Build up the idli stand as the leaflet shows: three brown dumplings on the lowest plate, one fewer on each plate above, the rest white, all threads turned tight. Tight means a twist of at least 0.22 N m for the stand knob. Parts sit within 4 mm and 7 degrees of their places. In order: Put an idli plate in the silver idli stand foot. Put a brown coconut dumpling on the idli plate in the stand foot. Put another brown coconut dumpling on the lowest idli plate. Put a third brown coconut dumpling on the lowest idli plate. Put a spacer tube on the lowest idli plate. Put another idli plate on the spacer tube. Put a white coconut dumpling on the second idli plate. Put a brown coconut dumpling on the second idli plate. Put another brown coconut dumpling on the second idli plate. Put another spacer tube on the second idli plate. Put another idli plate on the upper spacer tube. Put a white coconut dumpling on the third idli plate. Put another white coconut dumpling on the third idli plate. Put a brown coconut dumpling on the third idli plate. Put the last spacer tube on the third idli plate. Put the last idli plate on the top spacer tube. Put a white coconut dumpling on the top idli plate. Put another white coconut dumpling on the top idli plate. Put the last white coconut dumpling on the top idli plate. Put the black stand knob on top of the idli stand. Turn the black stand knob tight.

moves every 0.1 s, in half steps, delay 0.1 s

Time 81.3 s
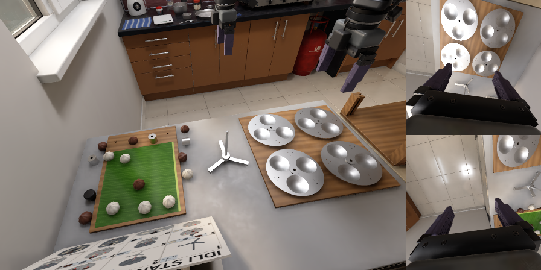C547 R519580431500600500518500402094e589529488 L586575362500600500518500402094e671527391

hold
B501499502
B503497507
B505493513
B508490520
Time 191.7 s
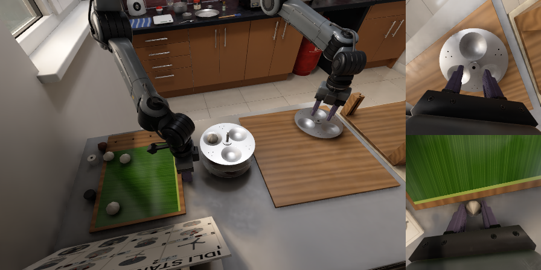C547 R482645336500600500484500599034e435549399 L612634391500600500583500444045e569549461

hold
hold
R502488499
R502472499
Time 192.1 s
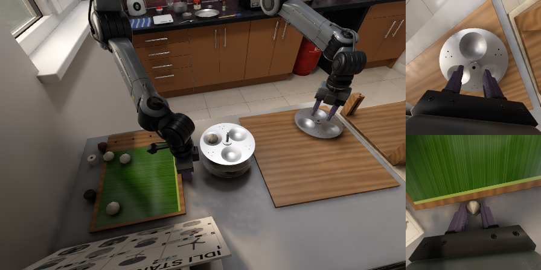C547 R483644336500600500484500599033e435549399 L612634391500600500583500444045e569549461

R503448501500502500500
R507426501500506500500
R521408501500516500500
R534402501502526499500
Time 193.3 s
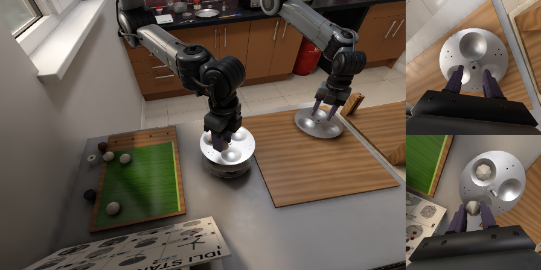C547 R515610338500600500570500571032e454549405 L612634391500600500583500444045e569549461

R529528504499524498500
R512526501499508498500
R500516500
hold
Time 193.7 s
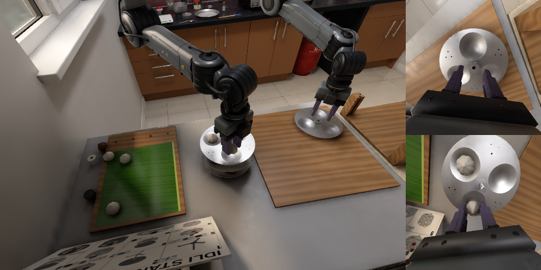C547 R519615339500600500578500563032e456549403 L612634391500600500583500444045e569549461

hold
R500500500
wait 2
R501504502
R501512502
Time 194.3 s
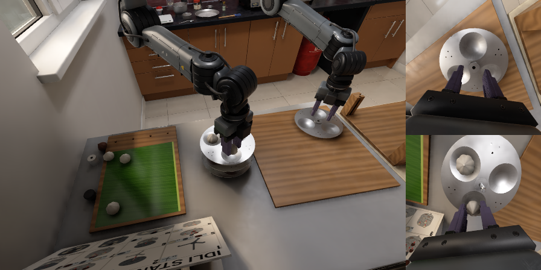C547 R519616339500600500578500563032e456549403 L612634391500600500583500444045e569549461

R500520500
R500524500
R500522500
R500516500500500500515
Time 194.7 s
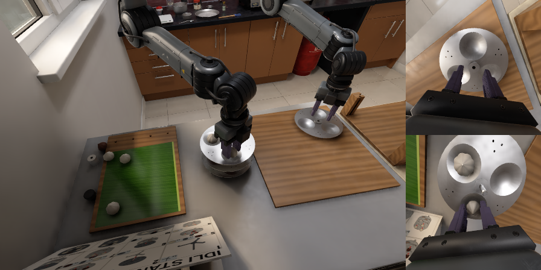C547 R519620339500600500578500563032e456549402 L612634391500600500583500444045e569549461

hold
hold
hold
R500498500
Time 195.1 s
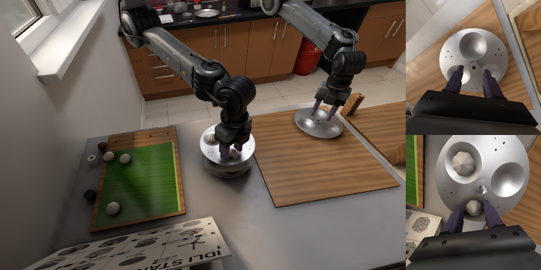C547 R519621339500600500578500563047e456549402 L612634391500600500583500444045e569549461

R500488500
R500472500
R498448501
R490428503
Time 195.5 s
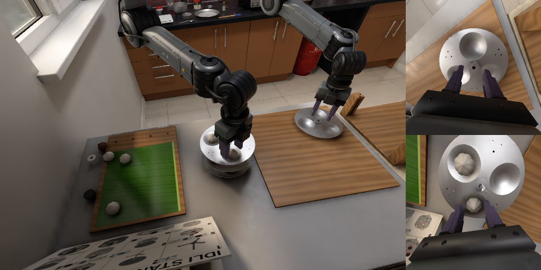C547 R519615339500600500578500563047e456549404 L612634391500600500583500444045e569549461

R462430509
R435448516
R417470521
R418486520501500502507
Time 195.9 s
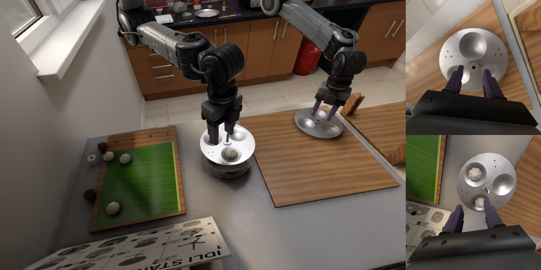C547 R506603342501600500578500563047e450551413 L611634391500600500583500444045e569549461

R438496515
R462500509
R484500503
hold
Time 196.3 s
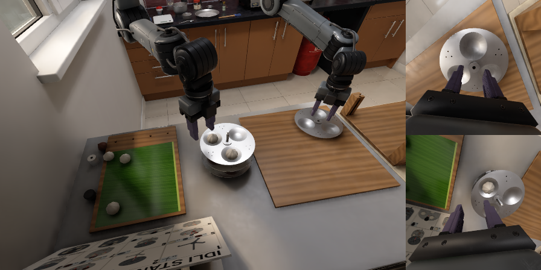C547 R497602344500600500578500563054e446551418 L612634391500600500583500444045e569549461

hold
R500500500
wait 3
R493502495499504498500
R481504489499512498500
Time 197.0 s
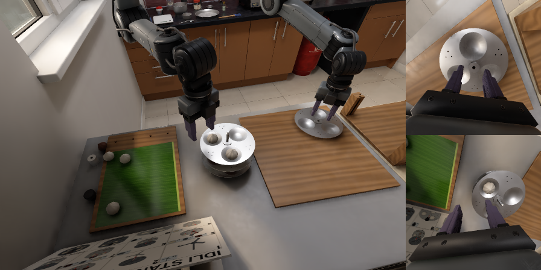C547 R496602344500600500578500562054e445551419 L612634391500600500583500444045e569549461

R469508482499520498500
R455512475501528497500
R440514473501536497500e509500509
R426518472501544497500e508500512
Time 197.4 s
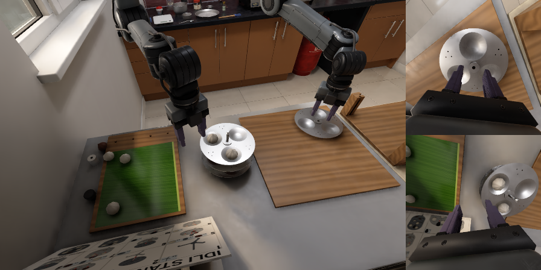C547 R487604339502600500590498544054e446551420 L612634391500600500583500444045e569549461

R412524474501548497500e502500513
R397528481501554497500e501500515
R386530489499558498500e500498518
R377532500499562498500
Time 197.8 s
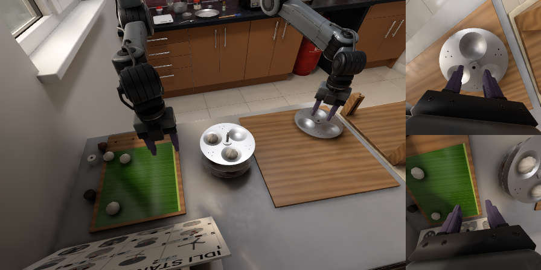C547 R464611334504600499600496505054e447551423 L612634391500600500583500444045e568549461

R373534513502564499500
R367538529503564501500
R366536541503562501500e499498521
R371534554503562501500e498498519
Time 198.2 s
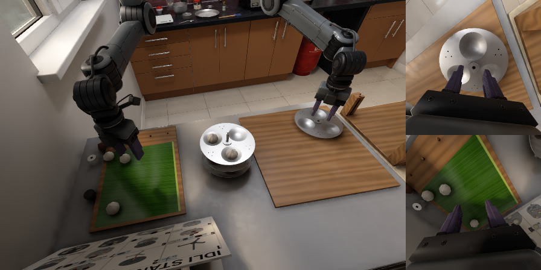C547 R435618340505600499590495457054e448550428 L612634391500600500583500444045e569549461

R377530562502560504500e498498523
R390528571502554504500e501498524
R402524572502550504500e500496522
R416518570502544504500e501496520
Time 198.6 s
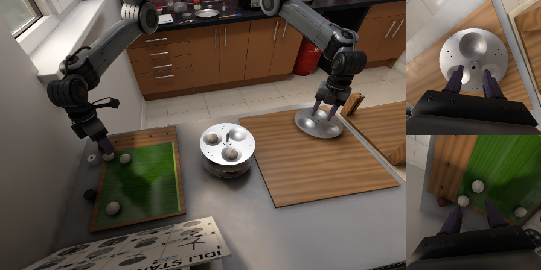C547 R410625355503600499564497423054e448550433 L612634391500600500583500444045e568549461

R431514565502538504500e500496518
R447510555502530504500e500496513
R460506542502522504500e499496512
R475504526501514502500e499498507
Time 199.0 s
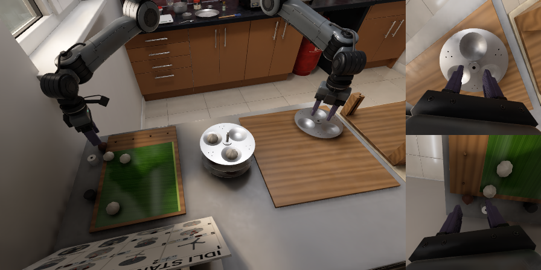C547 R398627367500600499544499410054e449549436 L612634391500600500583500444045e569549461

R488502512
hold
hold
hold
hold
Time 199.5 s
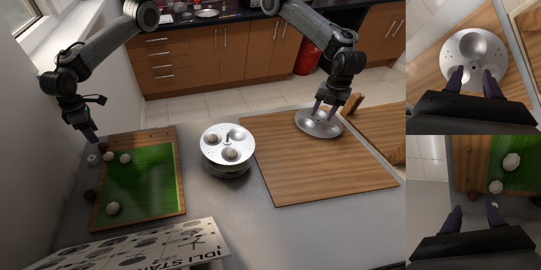C547 R396627369500600500542500409054e449549436 L612634391500600500583500444045e569549461

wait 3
R500508500
R503518501
R504534500
R504548498
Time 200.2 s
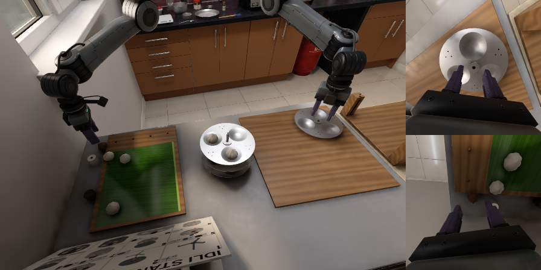C547 R397630369500600500542500409054e446549437 L612634391500600500583500444045e569549461

R504554498
R503552501
R501538502
R500522500500502500477
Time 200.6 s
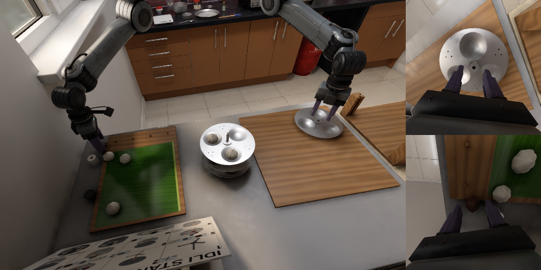C547 R397642369500600500542500409054e441549437 L612634391500600500583500444045e569549461

R500510500
R500502500
hold
hold
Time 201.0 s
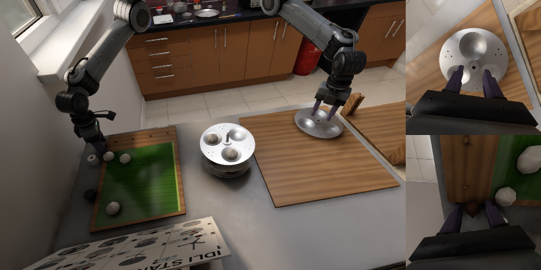C547 R397644369500600500541500409047e441549436 L612634391500600500583500444045e569549461

hold
hold
hold
R500498500
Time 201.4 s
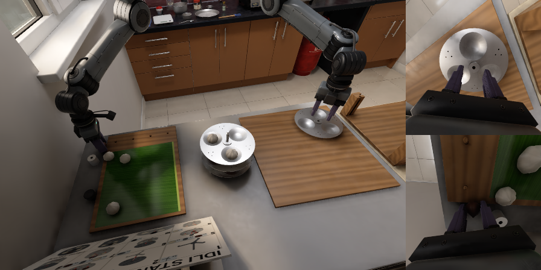C547 R397644369500600500541500409033e441549436 L612634391500600500583500444045e569549461

R500488500
R502472499500498500500
R512448492499492503500
R529432481499482503500
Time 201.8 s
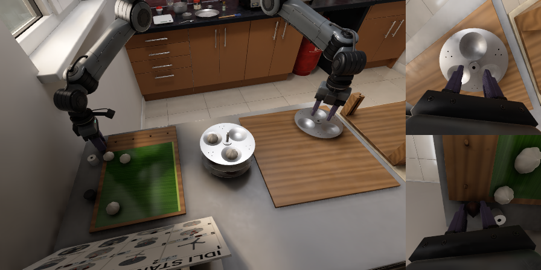C547 R398639368500600500542500409033e443549438 L612634391500600500583500444045e569549461

R553438463497466504500
R576452445496450506500
R587462437495442507500
R592468437492440506500
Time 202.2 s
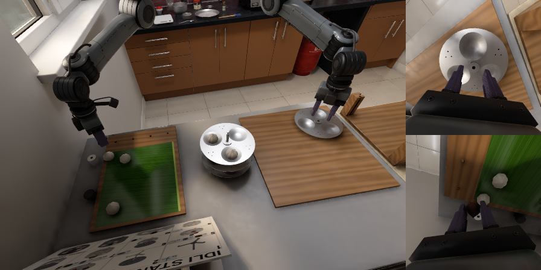C547 R411626359496600497567500426033e441548442 L612634391500600500583500444045e569549461

R595468438492438506500
R596468442491438504500
R600466445488438503500
R602466450487436502500
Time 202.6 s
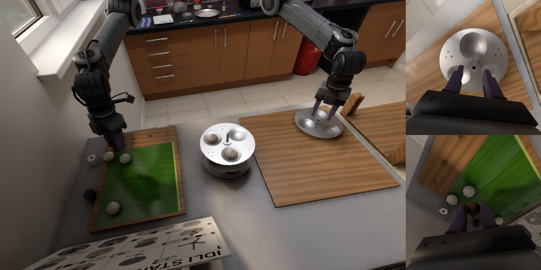C547 R432619346495599488593500464033e429547440 L612634391500600500583500444045e569549461

R604466458489434501500e473504462
R609464464488434499500e483506460
R612464474488434497500
R613464485489434496500
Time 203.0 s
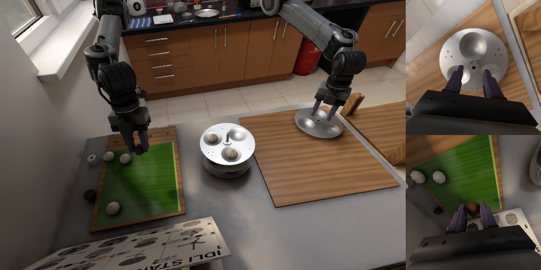C547 R456611338503597478599500514033e424548431 L612634390500600500583500444045e568549461

R614464496490434494500
R614464506490434494500
R613466521490436494500
R611466531492436493500
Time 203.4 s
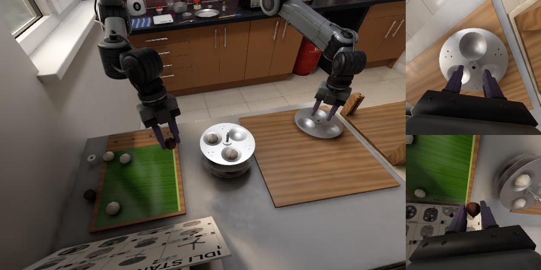C547 R481603338518595476580501561033e430550426 L612634391500600500583500444045e569549461

R608466539493438490500
R609468545495440489500
R609476549497440490500e573502485
R607486550497440490500e562500476
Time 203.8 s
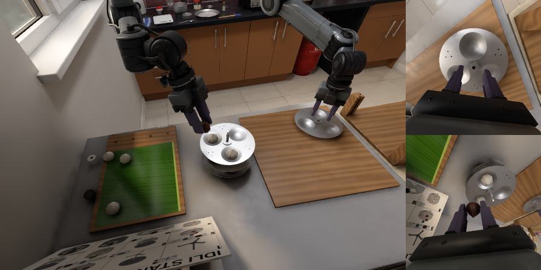C547 R505596347535592483543500590033e444551424 L611634391500600500583500444045e569549461

R599514547497444490500e524502466
R587546542500452491500e490502461
R557570530502466495500
R530580516501482497500
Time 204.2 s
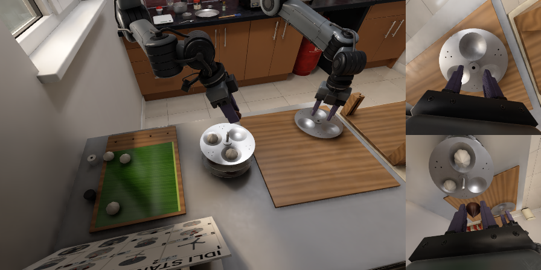C547 R526601357544590498504500600033e445551417 L611634391500600500583500444045e569549461

R509566505499494498500
R498542501
R496518497
R497506499
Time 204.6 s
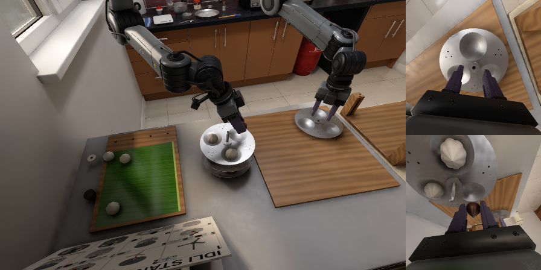C547 R528613359545589501499500600033e441551414 L612634391500600500583500444045e569549461

hold
hold
hold
R502506499
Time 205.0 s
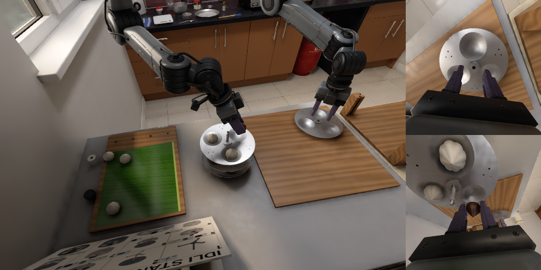C547 R528614359545589500499500600032e440551414 L612634391500600500583500444045e569549461

R502512499
R502518499
R502524499
R500522500
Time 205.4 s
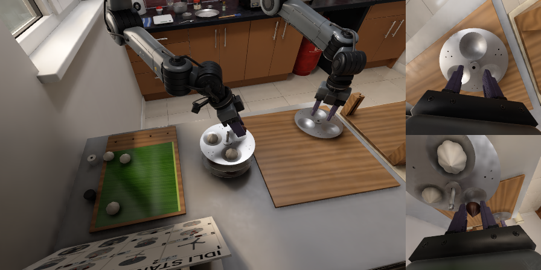C547 R528618358545589500499500600032e440551413 L612634391500600500583500444045e569549461

R500514500500500500515
R501508502
hold
hold
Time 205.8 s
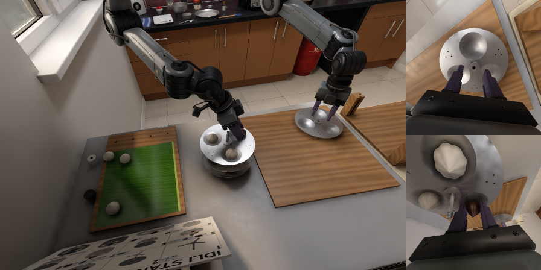C547 R529620359545589500499500600047e440551412 L612634391500600500583500444045e569549461

hold
hold
R500498500
R500486500
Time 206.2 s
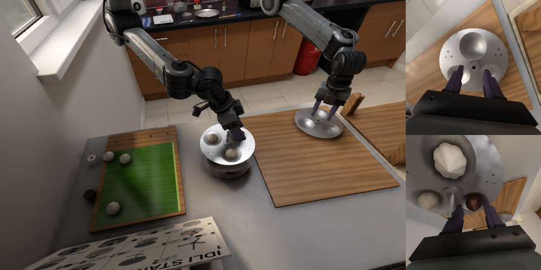C547 R529620359545589500499500600047e440551412 L612634391500600500583500444045e569549461

R500472500
R500466500
R500468500
R500482500
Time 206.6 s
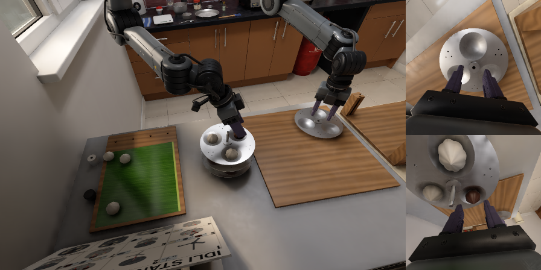C547 R529613359545589500499500600047e441551414 L612634391500600500583500444045e569549461

hold
hold
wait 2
R500498500501500506500
R500498500500500513500
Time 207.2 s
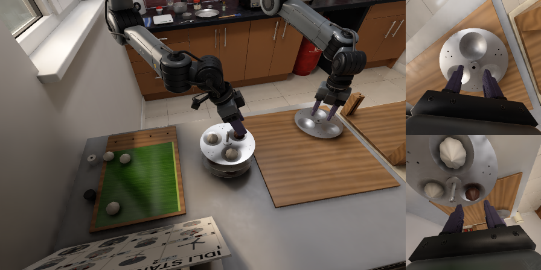C547 R528612359545590500499500600047e442551413 L611634391500600500583500444045e569549461

R500500500500500527500
R496502502500500540500
R498500501499500547500
R496502502499500547500
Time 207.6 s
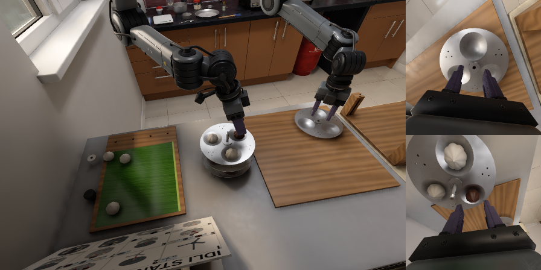C547 R528612359522597500499500600047e450550408 L612634391500600500583500444045e569549461

R496522502501500535500
R498542501501500520500
R497542499500500509500
R497530499499500503484
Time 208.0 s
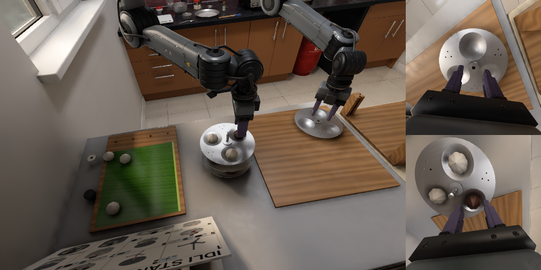C547 R527618359500600500499500600047e454549401 L612634391500600500583500444045e569549461

hold
R500504500
R500500500
hold
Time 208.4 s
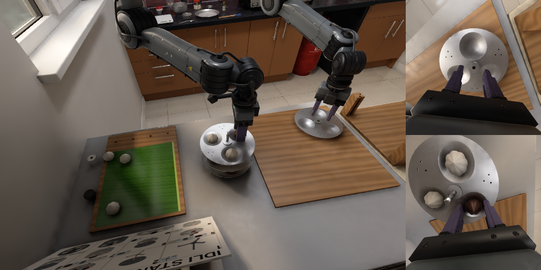C547 R527621359500600500499500600038e454549400 L612634391500600500583500444045e569549461

hold
hold
hold
hold
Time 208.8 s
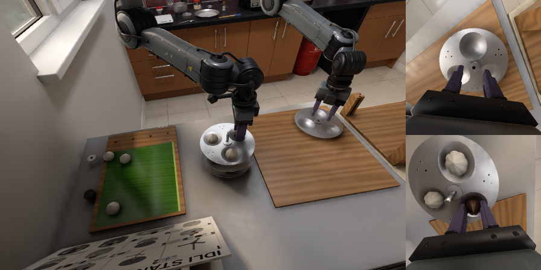C547 R527621359500600500499500600033e454549400 L612634391500600500583500444045e569549461

R498500501
R496500502
R494500501
hold
R498500501
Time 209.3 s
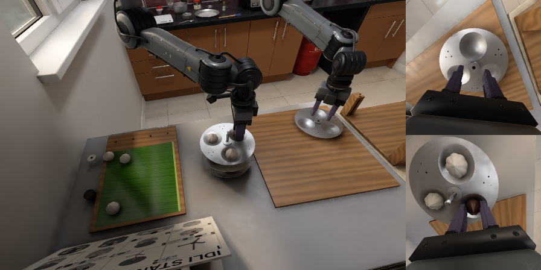C547 R526621359500600500499500600032e453549400 L612634391500600500583500444045e569549461

R498500501500500500515
hold
R500500500
hold
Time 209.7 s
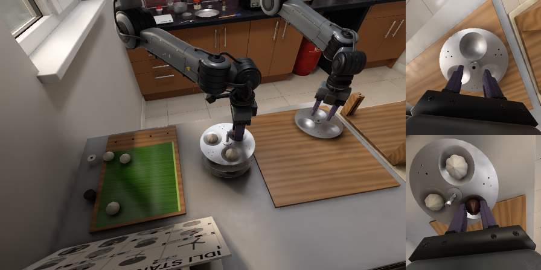C547 R526621359500600500499500600045e453549400 L612634391500600500583500444045e569549461

hold
hold
R502498499
R507488501
R513476500
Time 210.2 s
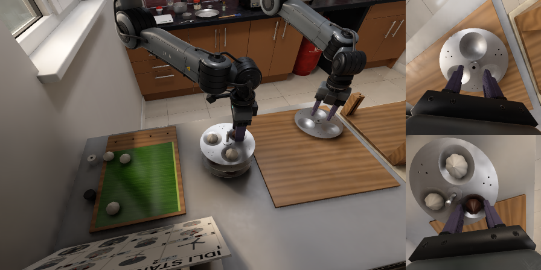C547 R527620359500600500499500600047e453549401 L611634391500600500583500444045e569549461

R515462504502506499500
R508452512501514497500
R474468524499528498500
R435492536499540498500
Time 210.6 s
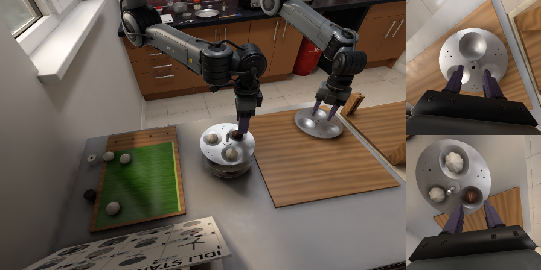C547 R527612362501600500511500599047e454550409 L612634390500600500583500444045e569549461

R409508542498550496500
R400514546497556495500
R396514546498558496500
R394514543498558496500
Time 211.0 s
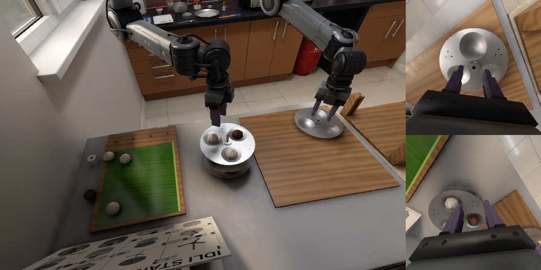C547 R505614372504600498550500587047e433550424 L611634391500600500583500444045e568549461

R394514538497560495500
R391514533496560495500
R391514527496562497500
R389514519495562498500
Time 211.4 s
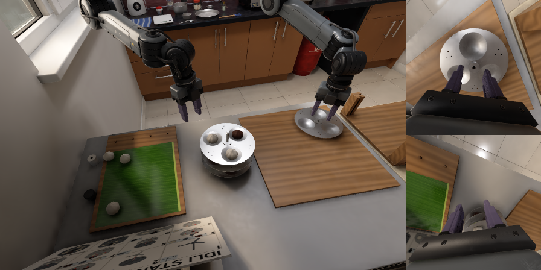C547 R481617379505600493584500554047e409542436 L611634391500600500583500444045e569549461

R388514512495562498500
R384514503495564498500
R385516496493564499500e466456554
R387514486494562501500e484468550
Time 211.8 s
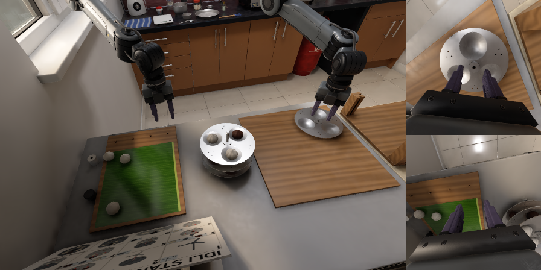C547 R456620380501599487600500508047e397531448 L612634391500600500583500444045e569549461

R388514475494562501500
R389514468494562501500
R391514460495560503500
R394512452495560504500
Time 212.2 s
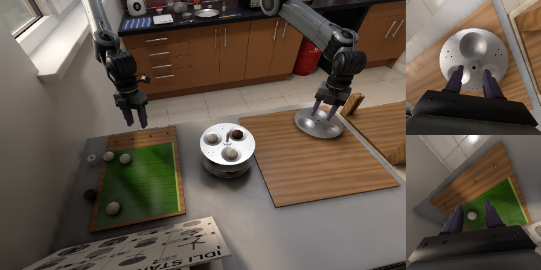C547 R431623373494598484592500461047e404531457 L612634391500600500583500444045e568549461

R397512444495558504500e548534485
R398512445495558504500e543536470
R398512445495558504500e537536457
R401514448497556504500e527536447
